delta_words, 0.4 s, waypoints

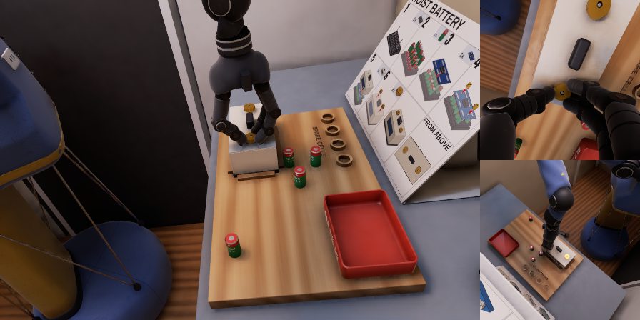R -39 396 553, 1 100 0, 95 -1 31, 13, tips 0 -18 175, 15 19 177, -15 15 177. Base. Camera 515, -9 64 76, 99 15 0

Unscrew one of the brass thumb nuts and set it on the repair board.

R right 1 down 1 near 1 ccw 44 close 13t500510496i500489496m500495498 B500500500
